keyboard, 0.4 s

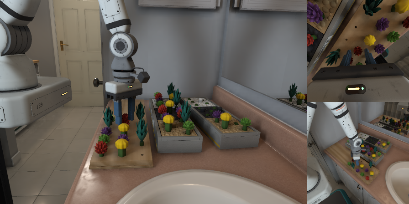R -85 240 626, 0 100 0, -65 0 -76, 41. Base. Camera 302, 1 28 96, 100 -2 0

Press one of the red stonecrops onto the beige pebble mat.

> f11
